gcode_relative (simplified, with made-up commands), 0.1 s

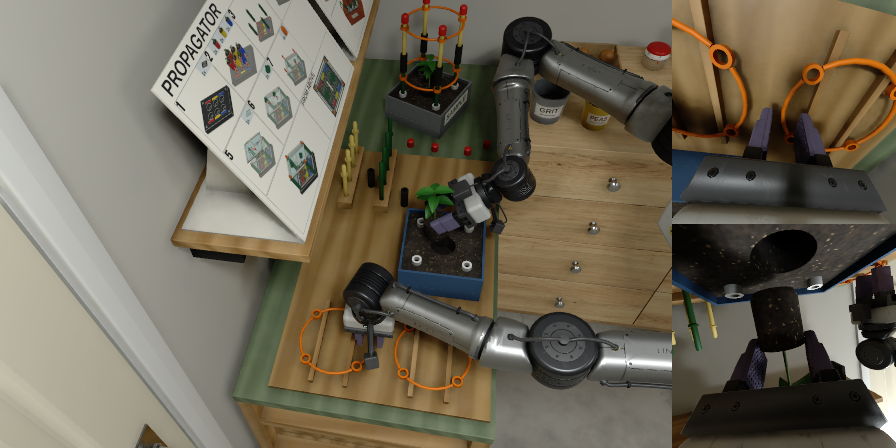R 526 -210 167, 86 2 -51, -3 100 0, 48. L 688 -1 61, 0 0 -100, 97 -26 0, 30. Base. Camera 726 545 1093, 1 -63 -77, -100 7 -7

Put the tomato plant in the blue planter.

T1 G91 G1 X-5.9 Y3.5 Z-2.0 A0.0 B-0.3 C0.9 S45.5
